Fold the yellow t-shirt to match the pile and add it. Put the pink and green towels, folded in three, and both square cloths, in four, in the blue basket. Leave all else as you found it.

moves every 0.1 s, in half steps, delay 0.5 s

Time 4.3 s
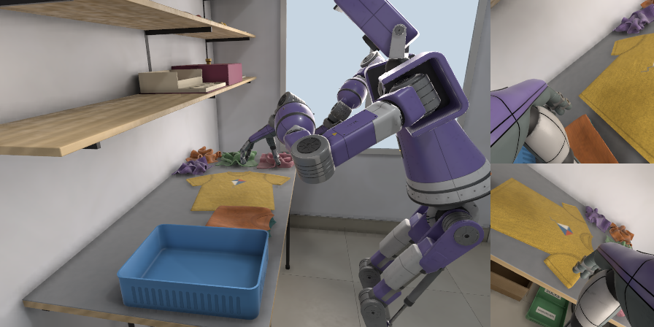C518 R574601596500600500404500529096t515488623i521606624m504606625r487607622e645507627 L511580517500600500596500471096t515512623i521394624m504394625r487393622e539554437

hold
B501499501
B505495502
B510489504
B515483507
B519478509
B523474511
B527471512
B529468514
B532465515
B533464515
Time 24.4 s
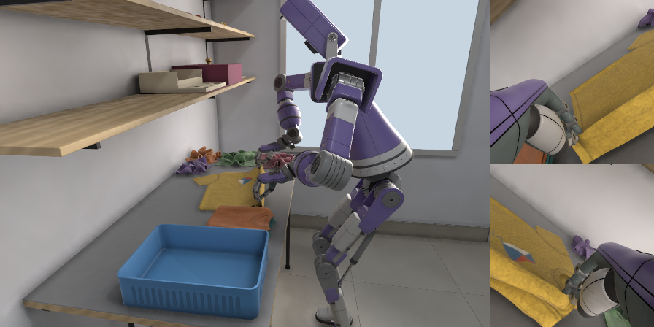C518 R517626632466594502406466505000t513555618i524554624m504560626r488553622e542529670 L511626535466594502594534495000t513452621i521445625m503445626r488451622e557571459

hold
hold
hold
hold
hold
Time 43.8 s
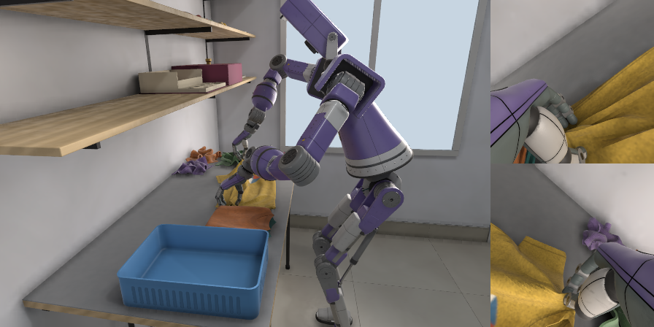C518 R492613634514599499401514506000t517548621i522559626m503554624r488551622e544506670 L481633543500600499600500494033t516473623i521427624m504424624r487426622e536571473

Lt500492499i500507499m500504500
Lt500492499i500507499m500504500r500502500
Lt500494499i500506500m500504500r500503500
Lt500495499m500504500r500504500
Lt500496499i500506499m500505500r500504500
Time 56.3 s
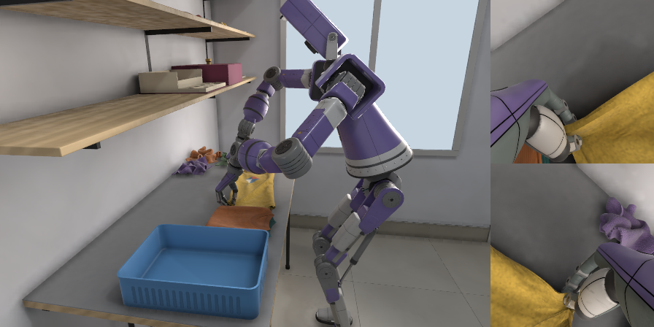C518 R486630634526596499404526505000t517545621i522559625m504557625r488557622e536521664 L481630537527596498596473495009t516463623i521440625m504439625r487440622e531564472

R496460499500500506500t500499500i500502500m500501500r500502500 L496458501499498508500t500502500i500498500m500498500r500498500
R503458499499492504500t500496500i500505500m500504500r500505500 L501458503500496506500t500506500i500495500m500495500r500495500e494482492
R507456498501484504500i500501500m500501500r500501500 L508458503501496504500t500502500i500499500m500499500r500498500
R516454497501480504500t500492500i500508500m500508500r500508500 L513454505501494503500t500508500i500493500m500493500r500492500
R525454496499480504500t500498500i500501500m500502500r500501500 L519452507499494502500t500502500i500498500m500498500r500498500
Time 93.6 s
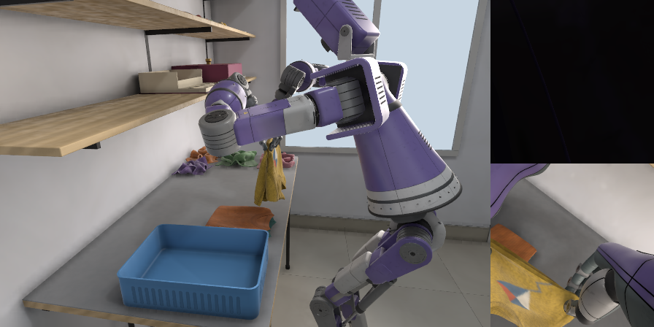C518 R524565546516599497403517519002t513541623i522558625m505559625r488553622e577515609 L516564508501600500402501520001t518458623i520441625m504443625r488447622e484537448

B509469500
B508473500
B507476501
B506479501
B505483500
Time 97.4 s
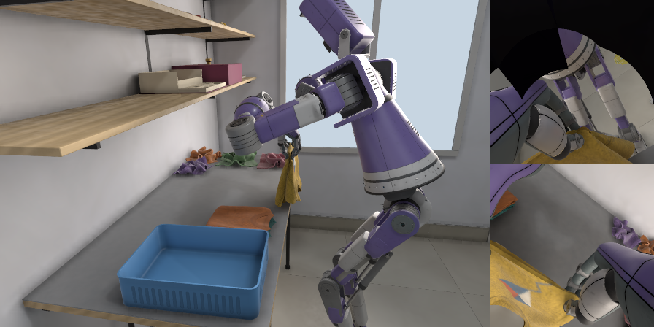C518 R546586577523597495405524519002t513541623i521558625m505559625r488553622e589528644 L539586539500600499402500520001t518458623i520441625m504443625r488447622e498549479

R470504506499500502500 L470502506e496488501
R463504508 L463502508
R459502507501500504500 L459504509
R459504509 L457504508
R461506509501500503500 L459504509
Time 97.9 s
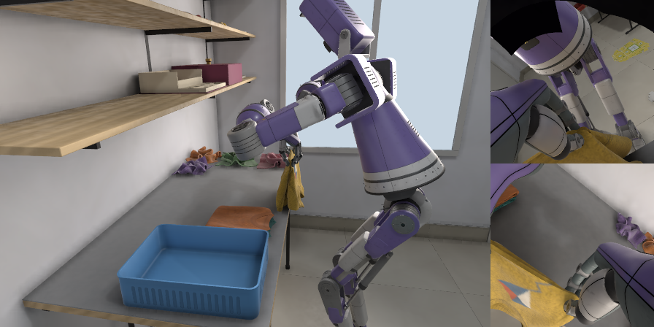C518 R545591577523597495405524519002t513541623i521558625m505559625r488553622e589531644 L537591539500600500402500520001t518458623i520441625m504443625r488447622e498551478

R463508508501500503500 L461508507
R463510508501500504500 L463512508
R461514507501500504500e487502493 L461516507
R459518509 L459518509
R458522510501500504500 L459522509
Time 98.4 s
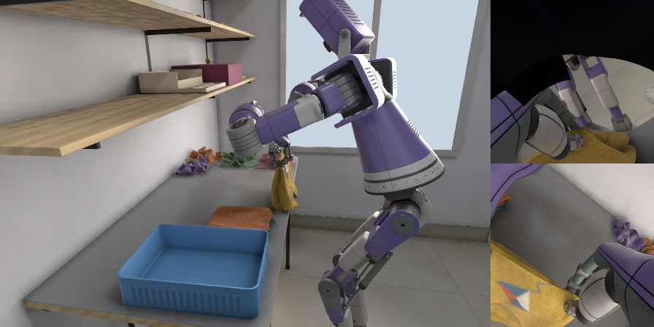C518 R534592579521598496404522519002t513541623i521558625m505559625r488553622e586531642 L527592541500600500402500520001t518458623i520441625m504443625r488447622e498550478

R459524509 L459524509
R461526507 L461524509
R461526507 L461526507
R461528509 L459528507
R461530509 L459530509
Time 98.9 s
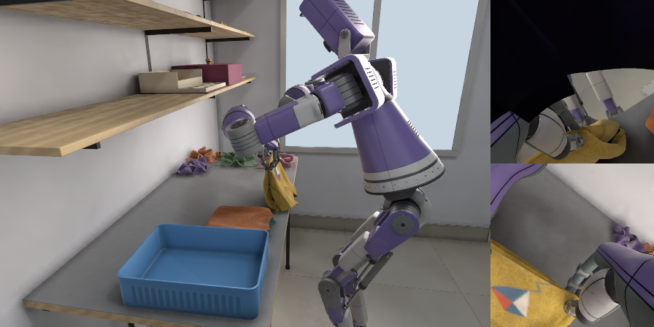C518 R523597581518598496404519519002t513541623i522558625m505559625r488553622e582533640 L516597544500600500402500520001t518458623i520441625m504443625r488447622e498550480

R461532509e482512485 L461532509
R461534509e481512483 L461536507
R461536507e481516483 L461536507
R461538507e481518481 L463538508
R465536509 L466536507
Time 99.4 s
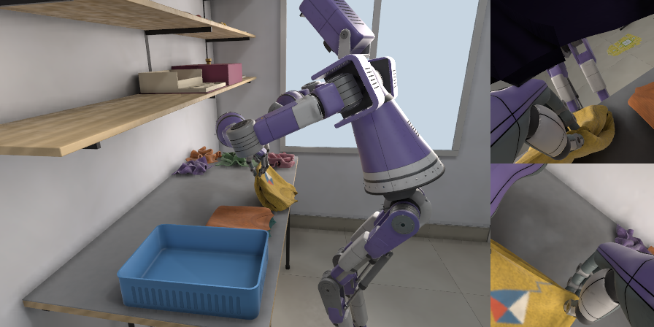C518 R513604583518598496404518519002t513541623i522558625m505559625r488553622e578537636 L505604546500600500402500520001t518458623i520441625m504443625r488447622e498552484

R468534508 L468534508
R473536505 L472534507
R475530506 L473530505
R475530506 L475530504
R477530505 L477530505
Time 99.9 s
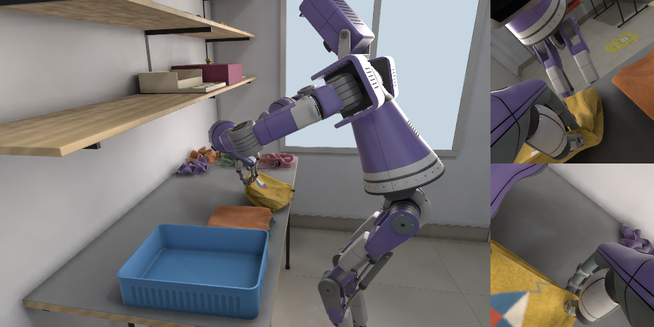C518 R502613586518598496404518519002t513541623i522558625m505559625r488553622e573541631 L495614548500600500402500520001t518458623i520441625m504443625r488447622e498554491

R479530505 L477530505
R481528506 L479528505
R482528504 L482528504
R484524503 L484526503
R491516501 L491516501
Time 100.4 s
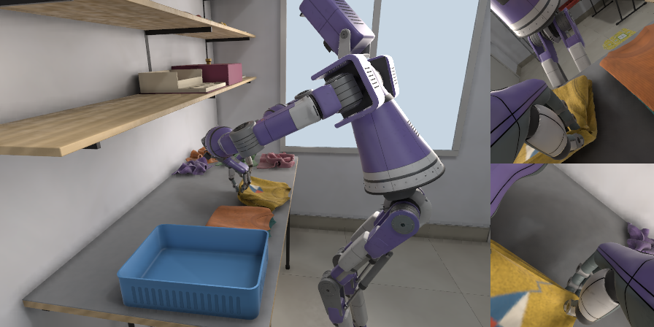C518 R495622587518598496404518519002t513541623i522558625m505559625r488553622e569546626 L488622549500600500402500520001t518458623i520441625m504443625r488447622e500556498

hold
L500500500
hold
hold
hold
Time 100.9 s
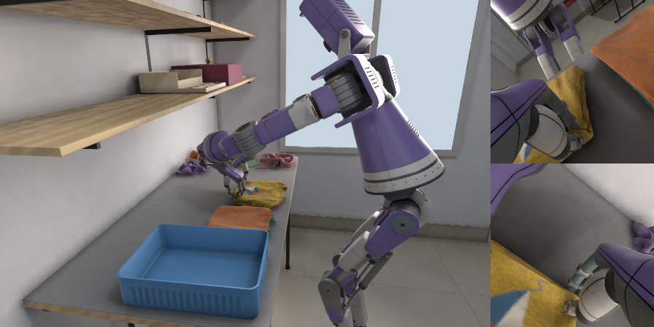C518 R491629588518598496404518519002t513541623i521558625m505559625r488553622e567550622 L484629550500600500402500520001t518459623i520441625m504443625r488447622e502557505

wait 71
R499498502t504515494i499489496 L500498500t499485494i500512496r500500499
R497496501t503507498i499494498m499497499r500503500e497492501 L497496501t498493497i500507497m500501499r500497500
R497496501t502493501i499504500m499505500r500508499e496490501 L497496501t497508501i501497500m500494501r500491500
R497496501t502492501i500503500m500502500r500508500 L497496501i500498500m500497501r500493500
Rt501486501i500508500m500508500r500509500 Lt497514501i500492500m500492500r500491500
Rt500484501i500512500m500510500r500511500 Lt498515501i500488500m500489500r500490500
Rt500489500i500509500r500510500 Lt499511500i500490500r500490500
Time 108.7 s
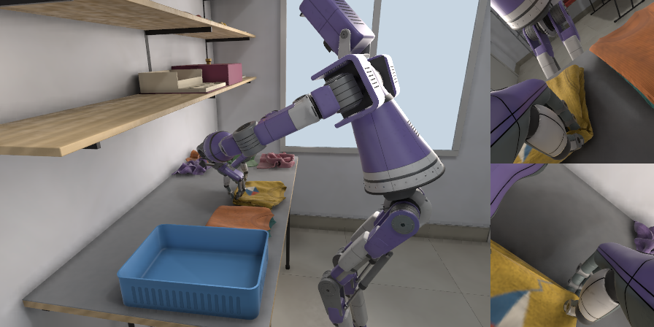C518 R491628588517598496404518519003t513541623i521558625m504559625r488554622e567549622 L483628550500600500402500520002t518459623i521441625m504443625r488446622e501557505

Rt500495500 Lm500495500
Li500499500
hold
hold
R500496500t500498500i500502500m500502500r500502500 L500498500t501502500i500498500m500498500r500498500
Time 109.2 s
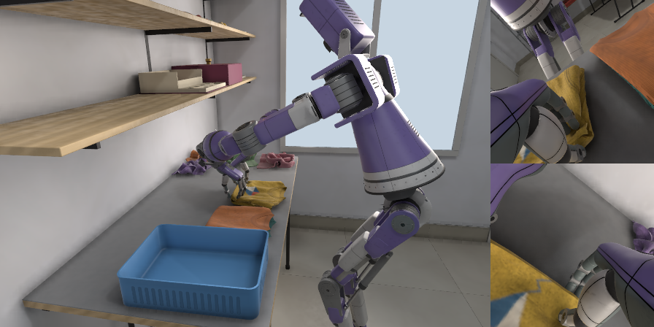C518 R491628588517598496404518519032t515523624i521570625m504570625r488569622e566548622 L483628550500600500402500520031t514476624i521430625m504430625r488431622e501557505

R500484500 L500484500
R500470500t500497500i500503500m500503500r500503500 L500470500t500503500i500497500m500497500r500497500
R500464500 L503464499e486484485
R501466498t500497500i500503500m500502500r500503500 L504466499t500503500i500497500m500497500r500497500e488482485
R501470498m500502500 L503470497
R500472500t500498500i500502500r500502500 L503474497500498500500i500498500m500498500
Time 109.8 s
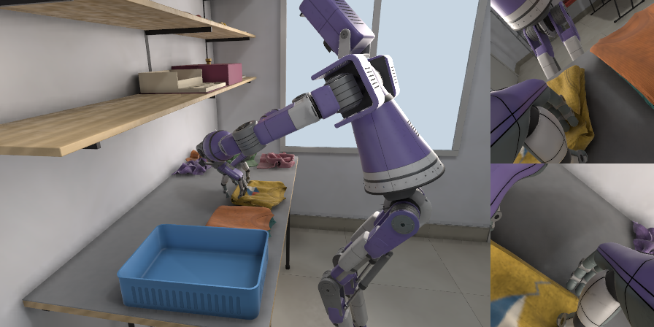C518 R491627588517598496404518519036t515521624i521572625m504573625r488573622e566548623 L483627550500600500402500520037t515479624i521427625m504427625r488427622e501556505

R502478501501498503500 L505478498500484500500
R504478499501494503500t500499500m500501500 L506478500501468498500t500501500r500499500
R511480500499492502500 L510480497499462497500
R515480501499492502500t500499500i500501500r500501500 L511480498500462500500i500499500m500499500
R519482500499492502500 L516482497500462500500
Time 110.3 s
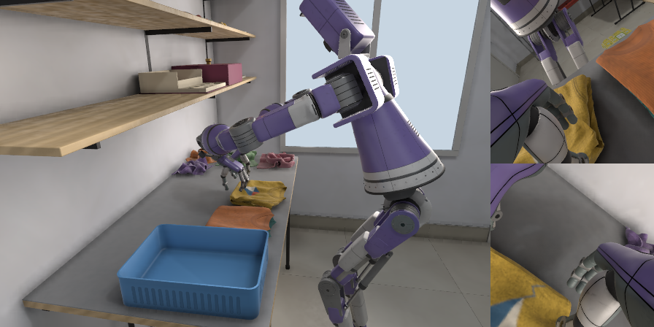C518 R491618588517598496404518519043t515518624i521576625m504576625r488577622e567544625 L484618550499600500402499520043t515482624i521424625m504424625r488423622e499553500

R522482499501492503500m500501500 L517482495501460498500t500501500r500499500
R525482501501494503500 L518482496501460498500
R528482499501492503500t500499500r500501500 L518482496500460500500e502494446
R530484500499492502500e522484523 L521484495500462500500
R532486501499492502500i500501500 L523484495500462500500t500501500i500499500m500499500r500499500
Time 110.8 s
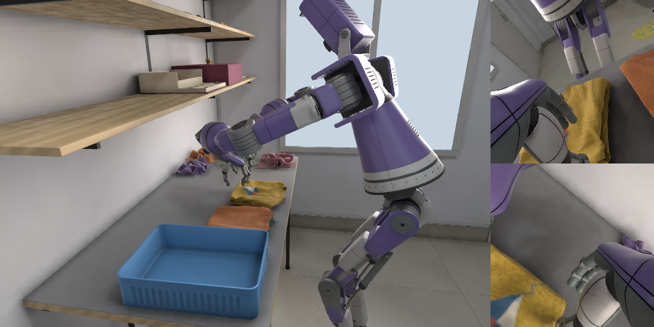C518 R493613588515599498402515514045t515517624i521577625m504577625r488577622e569541628 L486613550499600500400499491045t515483624i521423625m504423625r488423622e498553492

R532486499499494502500 L523486495501462498500
R534488499499492502500t500499500m500501500 L523488495501460498500
R532488499501492503500 L521490495500462500500
R531490496501492503500i500501500r500501500 L524490494500462500500t500501500i500499500
R529492496499492502500 L523492495500462500500
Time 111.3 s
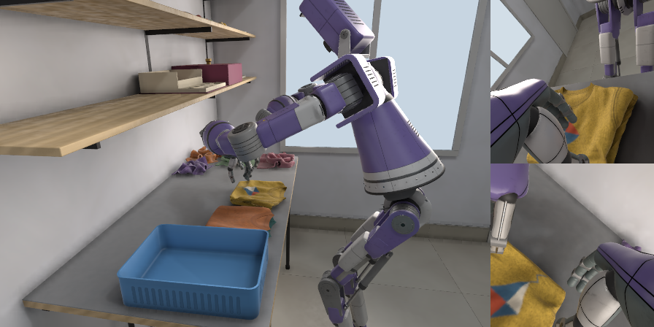C518 R501608588512599499401512506047t515516624i521577625m504578625r488579622e576538635 L492608548499600499412499453046t515484624i521423625m504422625r488422622e499552475

R529494497499492502500t501499500m500501500r500501500 L521494495501460498500m500499500r500499500
R527496497499494502500 L521494495503462499500
R525498494501494503500 L521498495500462500500
R524500494501492503500 L518500496497462501500
R521500495500492500500 L518500496498464499500e509486476
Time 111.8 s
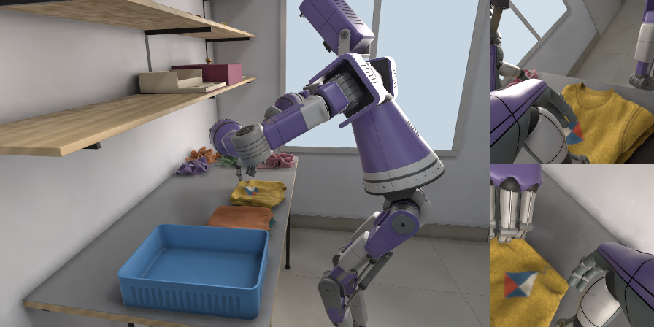C518 R509605588510599500401510500048t514515624i521578625m504579625r488579622e581537639 L498605547500600499432499427048t515485624i521421625m504422625r488421622e502551465

R519500494498494499500 L518500496498464499500
R517500493500494500500 L516500497496466499500
R517502493500494500500e507494505 L518500496496466499500
R517500493500492500500 L518500496496466501500
R517500493500492500500 L518500498496464501500
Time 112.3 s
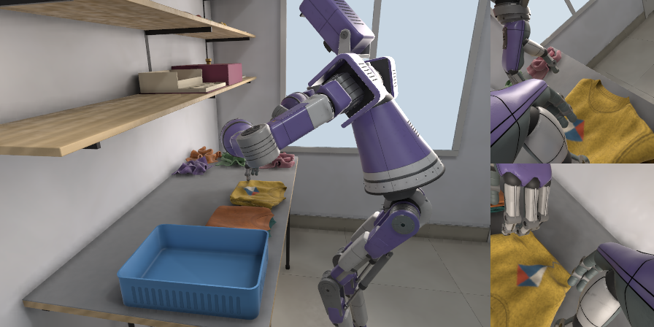C518 R516605586508600501401508493050t515515624i521579625m504580625r488580622e587537642 L504605546500600499465499406049t515485624i521421625m504421625r488420622e507548453

R517500493501494498500 L518500498496464501500
R517500493501494498500 L518500496498466499500
R517500493500494500500 L518500496498466499500
R515500493500494500500 L518500496496464501500
R515500493500492500500 L518500498496464501500
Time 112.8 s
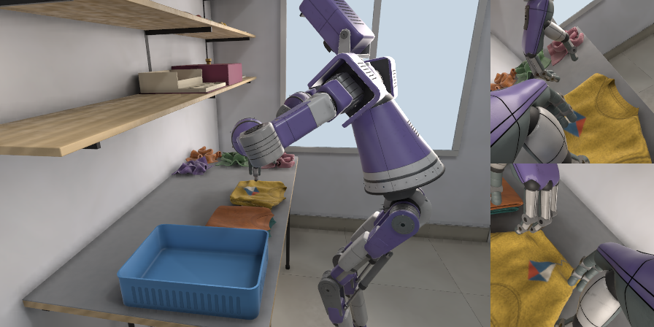C518 R521605585508600502401508486050t515515624i521579625m504580625r488580622e589536643 L508604545501600495496495400049t515485624i521421625m504421625r488420622e509548450

R515500493500492500500 L518500498496466499500
R513500492498494499500 L516500497498468499500
R508500494 L509500499497480501500
L504502499
L502500501500500500500
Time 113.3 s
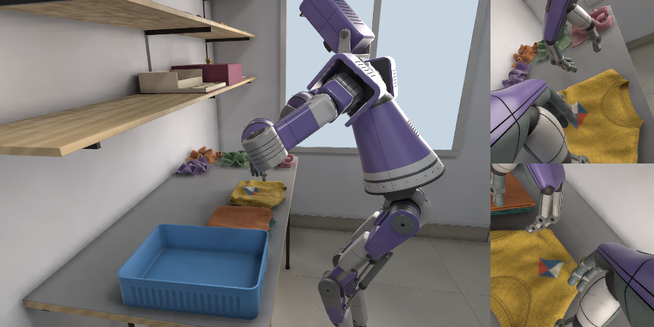C518 R525605583508600502402508480050t515515624i521579625m504580625r488580622e591536644 L513604544502600493528492404049t515485624i521421625m504421625r488420622e510551449

hold
hold
hold
R499500497
hold
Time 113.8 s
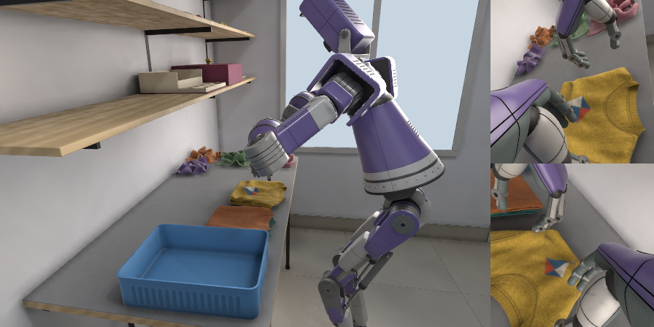C518 R527605582508600502403508478050t515515624i521579625m504580625r488580622e592536644 L515604544504600492542491410049t515485624i521421625m504421625r488420622e511554451

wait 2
Lt500501501i500498501m500501500
Lt500507501i499492501m500510497r500506498
Lt500516501i496483501m501528479r501523488
Lt500522499i495478498m502533460r502539465
Lt501520498i496482497m501521460r502530454
Lm501508475r502514459
Lt500505499i499497499m501503490r501501482
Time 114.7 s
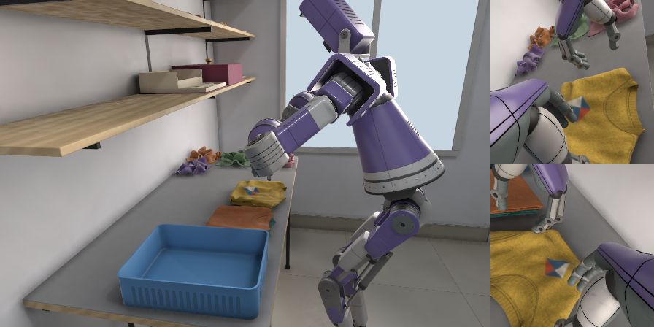C518 R527605581508600502403508478050t515515624i521579625m504580625r488580622e592536644 L515604544504600492542491410051t515486624i521420626m504421625r488420622e511554451

Lm500501493r500501493
Lm500500495r500500497
Rt500499500i500502500m500499500
Rt499493501i498508501m500490497r500494498
Rt499484501i496517501m501471479r500477488
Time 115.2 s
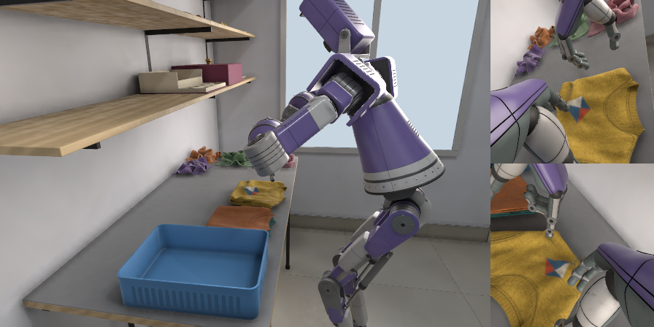C518 R527605581508600502403508478050t515515624i521579625m504580625r488580622e592536644 L515604544504600492542491410072t515512623i516394624m506456580r490459571e511554451

Rt500478499i495521499m502466459r502462465
Rt501481498i496518497m502479460r502470454
Rt501488498m501493472r502486459
hold
Rm500499494
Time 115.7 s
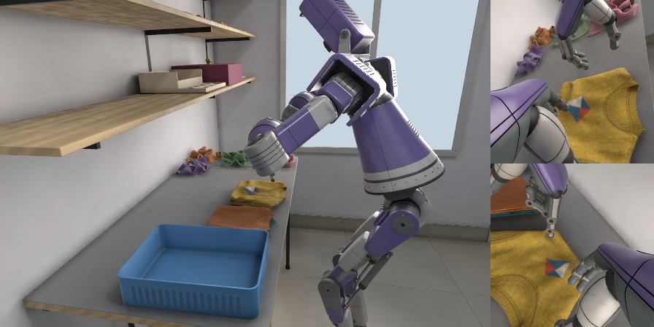C518 R527605581508600502403508478053t515511625i520584626m504573623r488576620e592536644 L515604544504600492542491410072t515512623i515394624m506456574r490459566e511554451

hold
hold
hold
B504499508
B512495523
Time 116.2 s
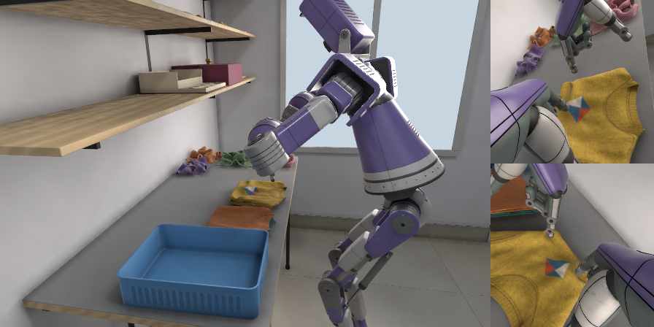C518 R527605581508600502403508478072t515488623i516606624m506544576r490541567e592536644 L515604544504600492542491410072t515512623i515394624m506456574r490459566e511554451

R497502501 B522492541
R496504505500500500500 B530489554
B536488564
B537487567
B536488567
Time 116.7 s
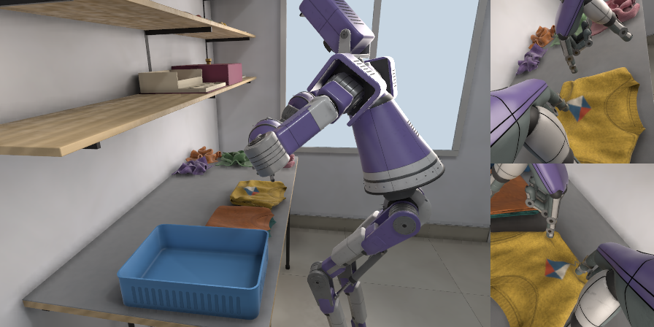C518 R525604580508600502403508475072t515488623i516606624m506544574r490540566e587536645 L514604542504600492545492411072t515512623i515394624m506456574r490459566e512554450

B532489560
B526491548
B517494532
B507497514
hold
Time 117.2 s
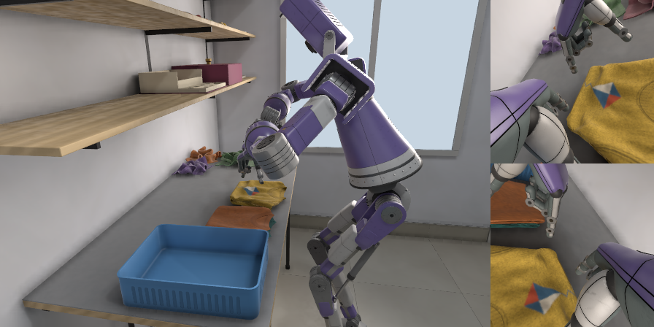C518 R501605575507600504412508454072t515488623i515606624m506544574r490540566e548536652 L499604535505600493564491423072t515512623i515394624m506456574r490459566e518554444

hold
hold
hold
hold
hold
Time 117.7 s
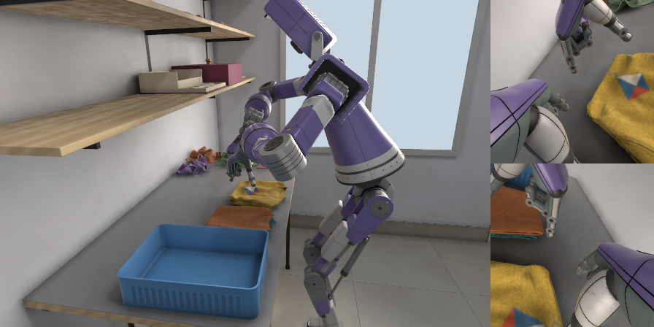C518 R491605570507600505417508445072t515488623i515606624m506544574r490540566e530536652 L493604530506600494571491430072t515512623i515394624m506456574r490459566e522554442

hold
hold
R519500507500490500500t500502501i500498501 L513502505500512500500t500499500i500501500
R538502512497480501500t500504501i500496501 L524504509502522501500t500494502i500506502m500500499r500500499
R548502515497474501500 L530506511502528501500t500499500i500501500m501500500r500501500
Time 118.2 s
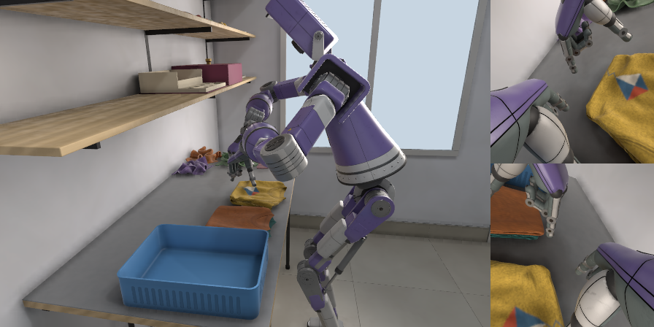C518 R491605570507600505417508445072t515488623i515606624m506544574r490540566e530536652 L493604530506600494571491430072t515512623i515394624m506456574r490459566e522554442

R548504515498474499500i500496501 L530508511502528501500t500498501i500502501m500500501
R544504514498474499500t500503501i500495501 L528508510503528499500m500500501
R542506513498474499500 L528508510503528499500t500495500i500501500
R540506512497474501500 L526508509502528501500t500496501i500502500m500500499
R540506512499476502500t500507501i500492501m500500498r500500498 L526508509502528501500t500490502i500508502m500500497r500499498
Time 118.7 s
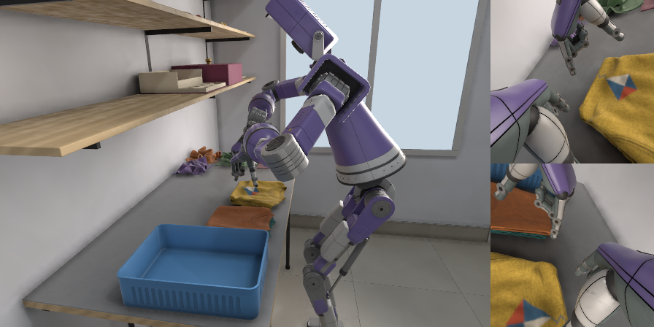C518 R497605572505600504424507436067t515491624i516602625m506544574r490540566e535536656 L497605532505600494561492421066t515508624i515398625m506456574r490460566e522554441

R538506512500476500500t499503500i499498500m501500500r500500499e519484513 L524508509503526499500t500497500i500504500m500500499r500499500
R536508511498474499500i499498499e517482512 L524510509503526499500t500496501i500505501r500500499
R534508512498474499500t500500499m500500501r500500501e517484512 L523510508502528501500t500504499i500497499m500500502r500500501
R535510510498474499500t500502499i500497499e514488509 L523510508502528501500t500499499i500501499m500500501
R533510510498476499500e511488506 L521508507502526501500t500500499
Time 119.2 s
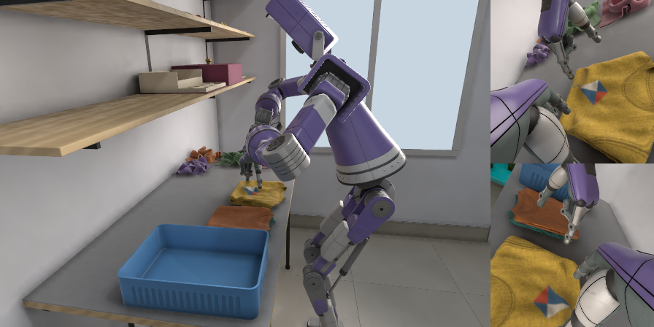C518 R508606576503600504441505420059t516495625i516595626m506544574r490540566e543534661 L505607535503600495539494408060t515504625i515402626m506456574r490460566e523554441

R531510509498476499500t500504500i500496501 L519510507502526501500t500498499
R529510508498476499500t500505500 L520512505503528499500t500496500i500504500
R527510508499474502500t500504500i500494500e507494505 L520512505503528499500i500505500
R528512506499474502500t500509501i501488500m500500498r500500498e511506504 L518510504502528501500t500495500
R528512506498474499500t500503500i500498500m500500501r500499500e511510504 L517510506502528501500t500496500i500504500
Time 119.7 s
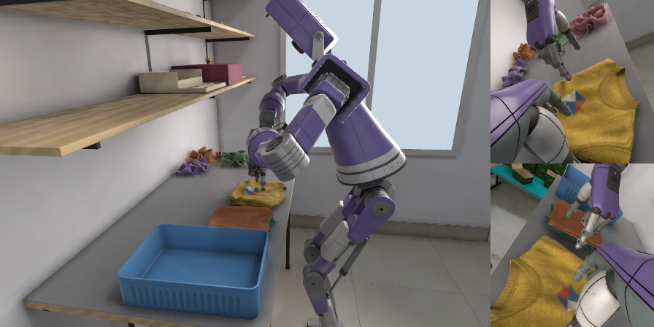C518 R518609579502600503462504408053t515499624i515591625m506544574r490540566e547530664 L511610537502600496515496401054t515501625i516406626m506456574r490460566e522554442

R524512504498476499500t500504500i500501500m500500501e509512503 L516512504503526499500t500489500i500511500m500500498r500500498
R522512504498476499500i500501500m500500501r500500501e508514503 L516514504501526498500t500497500i500505500m500501500r500501500
R522512504498474499500t500503500 L514512503502528501500t499500500i499500500m500500501
R520512503498474499500t500503500i500496500 L513512500502528501500t500495500i500505500m500500501r499500500
R517512500499474502500t500504500e495508496 L511512500502528501500t500499500i500501500r500499500
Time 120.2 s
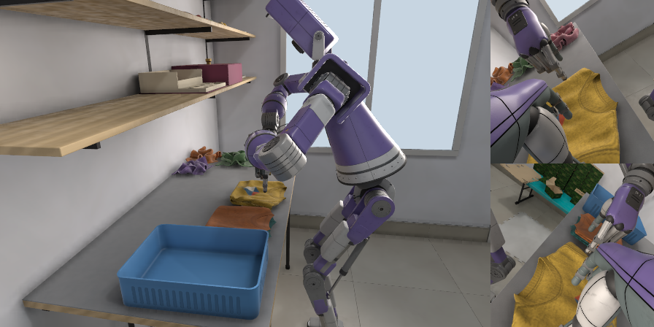C518 R525612580501600502484502401040t515508625i515581626m506544573r490540565e549529665 L516613539500600498489498401046t515495625i516412625m506456574r490460566e520554443

R517514500499474502500i500496500e499518496 L511512500502528501500t500497500i500503500
R517514500498476499500t500503500i500496500 L511512500502526501500i500502500
R515514499498476499500t500503500i500496500 L509514499503526499500t500493499i500509499m500500498r500500499
R511514498t500504500 L507514498501516498500t500497500i500501500m500499500r500500501
R512514496500494500500t500502500i500497500 L507514498t500494500i500505500m500500499r500501500
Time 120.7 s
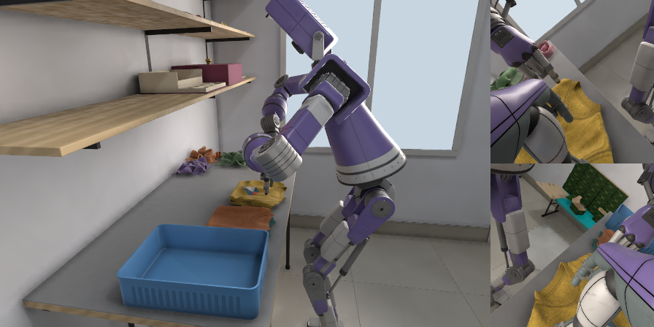C518 R531615581500600501507501400036t515511625i515581626m506544574r490540566e550532665 L519616539500600499464499407035t515488625i515421626m506457574r490460565e518556446

R512516496t501509499i501489499m500500498r500500498 L510514497t500500501i500497500m500500501r500500501
R510518497t500503500i500498500m501500500r500500501 L507516498t500499500
R507520498t500505499i500496499m501500500r501500500 L505516498
R507520498t499500500i499503500m500500501r500500501 L505516498i499500500
R507522498 L505518498i500501500
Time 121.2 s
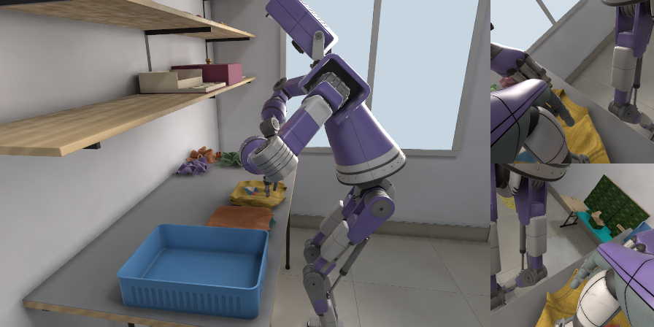C518 R535619581500600500523500403029t515516625i515576626m506544574r490540566e548535664 L522620539500600500448500414029t515484624i515424625m506456574r490460566e516557448

R505520498 L504518499
R503512499 L502510501
hold
hold
hold
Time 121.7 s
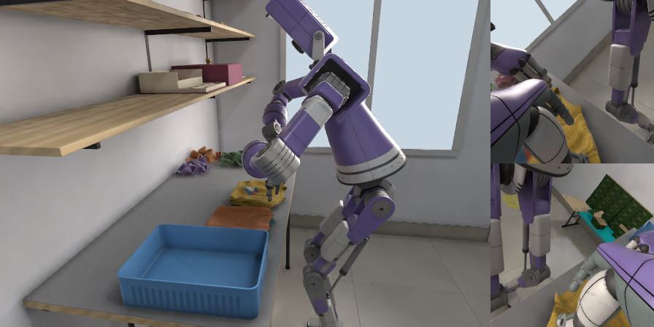C518 R537623580500600500523500403021t515521624i515572625m507544574r490540566e548537663 L523624538500600500449500414028t515483624i515423625m506456574r490460566e518559448

R496508494500508500500 L504508506t500498500i500502500
R493516489500516500500t500501500 L509516512t500493499i500506499m500500499r500500498
R492520487498520499500i500499500 L509520512t500499500i500501500m500500501r500500499
R491518488497520501500i500499500 L507518509502500501500t500494499i500505499m500500499r500500499
R494514492497520501500t500505499i500495499r500500499 L506516508t500500501i500500501m500500501r500500501
R498512495498518499500t500501500i500499500r501500500 L504512506t500496500i500504500m500500499
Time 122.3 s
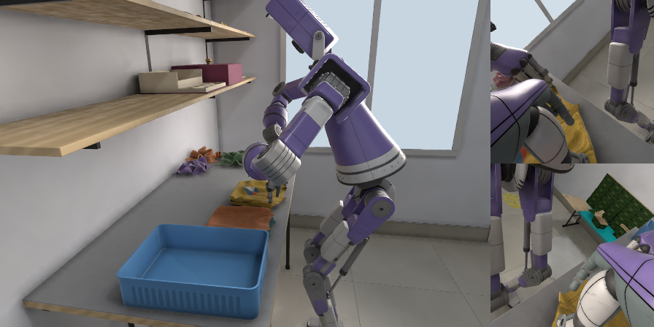C518 R537626580500600500523500403022t515521624i515573625m506544574r490540566e547540663 L524626538500600500449500414028t515483624i515424625m506456574r490460566e518560449

R499512497500512500500r500500501 L503510503t500502501i500499501m500500501
R500510500t500498501r500500501 L500510500t500495499i500504499m500500499
R499508502i500501500 L498510499t500492499i500507499m500500497r500500497
R499510502 L500508500t500493499i500505499
R500510500t501498500 L500506500t500497500i500502500m500500497r500500497
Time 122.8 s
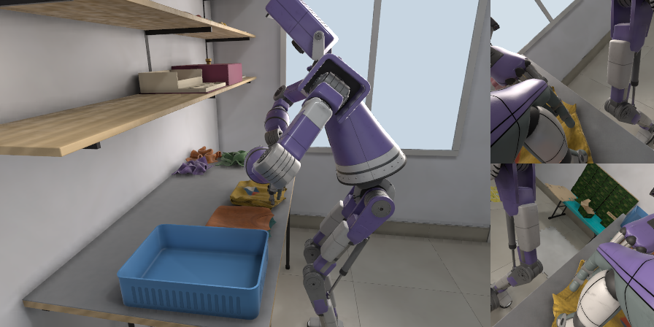C518 R535630577500600498505498400019t515523624i515570625m506544574r490540566e550545662 L526630541500600501449501414021t515478624i515428625m506457574r490460566e518563451

R500510500 L500506500m500500497r500500497
Rt500497500 Lm500500499
R501510503t500501501i500498500 L500506500501500498500t500499500i500499500r500500499
Rt500503500i500497500r500500499 Lt500501500m500500502r500500501
Rt501509499i501490498m500500498r500500497 Lt500502500i499498501m500500502r500500504
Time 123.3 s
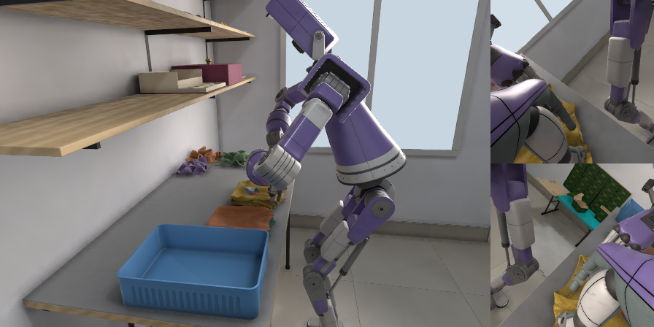C518 R535632577500600499501499400020t515523624i515572625m506544574r490540567e550546662 L526632541500600501449501414013t515473624i515434624m506457571r490459563e519564451

Rt501516496i502484496m500500497 Lt500503501i499497501m500500502r500500505
Rt502517496i502485496m500500497r500500497 Lt500501501i499500501m500500504
Rm500500497r500500497 Lt501495499i501505499m500500503r500500501
Rt501511498i500495499m500500497r500500497 Lt501488497i502512497m500500499r500500497
Rm500500497r500500497 Lt501486497i502513497m500500497
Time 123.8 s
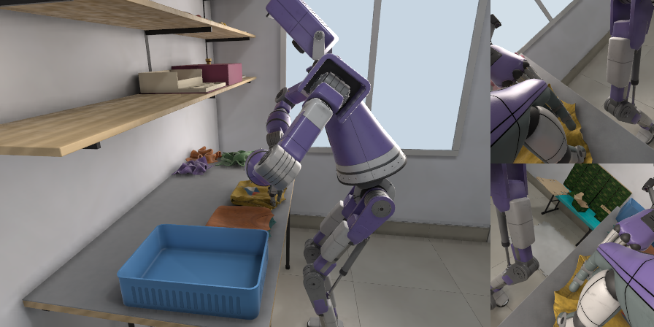C518 R535632577500600499501499400018t515524624i515570625m506544574r490540566e550546662 L526632541500600501449501414013t515473624i516433625m506457570r490459562e519564451

Rt499502500i499500501m500500497r500500497 Lt501490498i501507498m500500497r500500497
Rt499501501i499502502m500500497 Lt500497500i499500500m500500497r500500497
Rt499499501i499503502m500500497r500501498 Lt500501501i499497501m500500497
Rt499498501i499503501 Lt500500501i499499501m500500497r500500497
Rt499497501i499504501m500500501r500500501 Lm500500497r500499497
